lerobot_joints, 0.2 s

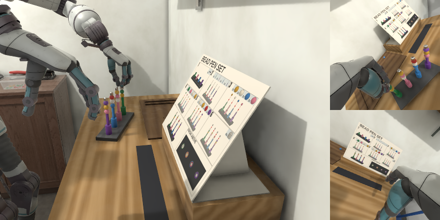R joints 67 85 -75 136 -136 60 -118, 488 -348 289, 0 0 -100, 100 0 0, 119, tips 21 -14 152, 30 130 154, 6 130 155. L joints 59 75 -80 129 35 -49 52, 497 279 176, 0 2 -100, -95 32 1, 1, tips 23 -49 153, 34 -71 154, 9 -69 154. Torso joints 566. Base. Camera 720 -845 482, -1 93 -37, 100 1 -1
{"right_j1.pos": 66.6, "right_j2.pos": 85.4, "right_j3.pos": -74.8, "right_j4.pos": 135.8, "right_j5.pos": -135.5, "right_j6.pos": 60.3, "right_j7.pos": -117.6, "right_grip.pos": 100, "right_thumb_x.pos": 21.3, "right_thumb_y.pos": -13.6, "right_thumb_z.pos": 151.9, "right_index_x.pos": 29.9, "right_index_y.pos": 129.6, "right_index_z.pos": 153.6, "right_middle_x.pos": 5.7, "right_middle_y.pos": 130.3, "right_middle_z.pos": 154.5, "left_j1.pos": 59.3, "left_j2.pos": 75.2, "left_j3.pos": -80.3, "left_j4.pos": 129.0, "left_j5.pos": 35.3, "left_j6.pos": -49.3, "left_j7.pos": 51.8, "left_grip.pos": 1, "left_thumb_x.pos": 22.6, "left_thumb_y.pos": -48.8, "left_thumb_z.pos": 152.8, "left_index_x.pos": 33.8, "left_index_y.pos": -71.3, "left_index_z.pos": 154.4, "left_middle_x.pos": 9.0, "left_middle_y.pos": -68.7, "left_middle_z.pos": 154.0, "t1.pos": 566.1, "forward.pos": 0.0, "left.pos": 0.0, "turn_left.pos": 0.0}

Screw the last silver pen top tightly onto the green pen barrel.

{"right_j1.pos": 66.6, "right_j2.pos": 85.4, "right_j3.pos": -74.8, "right_j4.pos": 135.8, "right_j5.pos": -135.5, "right_j6.pos": 60.4, "right_j7.pos": -117.6, "right_grip.pos": 100, "right_thumb_x.pos": 21.2, "right_thumb_y.pos": -13.5, "right_thumb_z.pos": 151.9, "right_index_x.pos": 30.0, "right_index_y.pos": 129.5, "right_index_z.pos": 153.6, "right_middle_x.pos": 5.7, "right_middle_y.pos": 130.2, "right_middle_z.pos": 154.5, "left_j1.pos": 62.6, "left_j2.pos": 76.7, "left_j3.pos": -82.6, "left_j4.pos": 125.3, "left_j5.pos": 51.3, "left_j6.pos": -39.0, "left_j7.pos": 27.0, "left_grip.pos": 0, "left_thumb_x.pos": 23.0, "left_thumb_y.pos": -59.1, "left_thumb_z.pos": 149.5, "left_index_x.pos": 32.5, "left_index_y.pos": -65.7, "left_index_z.pos": 152.3, "left_middle_x.pos": 8.9, "left_middle_y.pos": -65.2, "left_middle_z.pos": 152.5, "t1.pos": 566.1, "forward.pos": 0.2, "left.pos": 0.0, "turn_left.pos": 0.0}
